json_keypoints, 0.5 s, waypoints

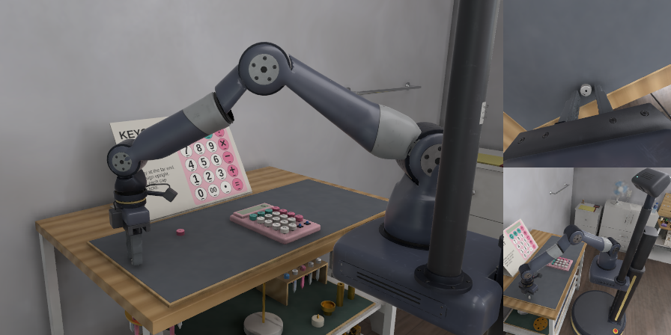R 501 423 29, 0 0 -100, -98 22 0, 30. Base. Camera -334 840 474, 71 -65 -26, -67 -74 1
{"arm": {"points": [501.4, 422.7, 148.9, 525.6, 417.2, 28.8, 476.7, 428.3, 28.9]}, "base": [0.0, 0.0, 0.000]}

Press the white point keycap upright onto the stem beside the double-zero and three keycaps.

{"arm": {"points": [502.1, 422.9, 145.7, 511.9, 420.9, 25.7, 492.3, 425.4, 25.7]}}
